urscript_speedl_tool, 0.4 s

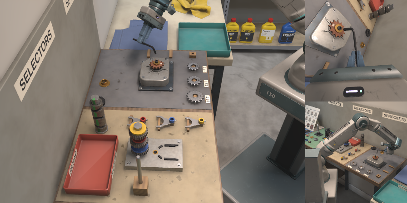R -60 679 1035, -45 69 -57, -59 -71 -39, 5. Base. Camera 809, -2 70 71, 100 2 0

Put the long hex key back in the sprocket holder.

speedl(in_tool([-0.046, -0.060, -0.054, 0.32, -0.42, 0.88]), a=5)
rq_move(254)
set_base([0.000, 0.000, 0.000])
